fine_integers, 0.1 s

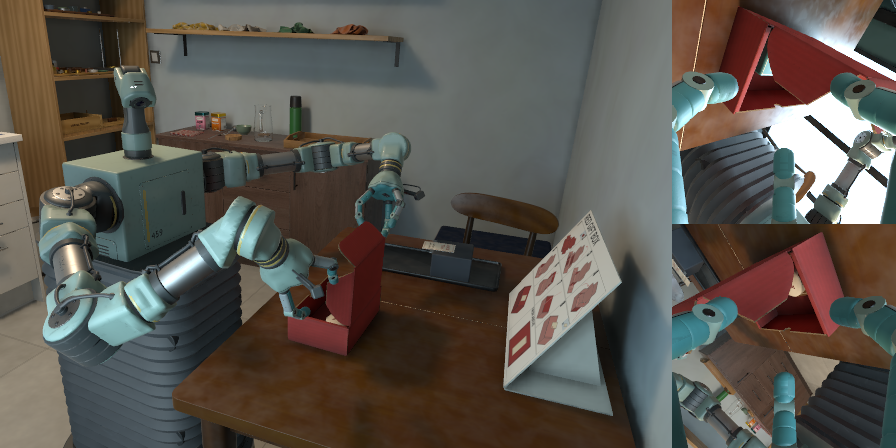R 554 -119 193, 10 70 -71, -81 -36 -46, 72, tips 0 -44 147, 38 22 146, -38 22 146. L 547 264 193, 12 -69 -71, 82 -33 46, 72, tips 0 44 147, 38 -22 147, -38 -22 146. Base. Camera 933 -850 620, -39 86 -34, 90 43 4
55396,-11861,19327,-20975,11354,3445,7173,0,-4423,14666,3765,2181,14644,-3787,2210,14639,54696,26436,19316,20817,11748,-3291,7194,0,4409,14667,3800,-2194,14679,-3809,-2193,14644,0,0,0

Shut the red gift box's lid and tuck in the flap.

55677,-10778,20090,-21463,10446,2726,7221,0,-4434,14663,3833,2151,14626,-3809,2235,14640,55013,25300,20056,21309,10841,-2561,7228,0,4419,14664,3838,-2230,14676,-3814,-2209,14637,1,11,0
